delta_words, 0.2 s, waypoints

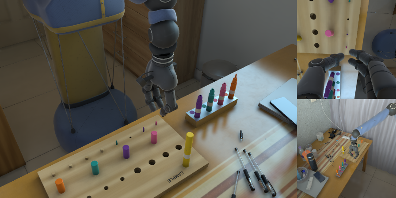R 40 597 679, 0 100 4, -57 -4 82, 12, tips 0 -18 176, 15 17 178, -15 16 178. Base. Camera 686, 0 64 77, 100 0 0

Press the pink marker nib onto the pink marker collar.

R left 4 down 21 near 2 tipaway 0 open 1t500500500i500501499m500500500 B500500500
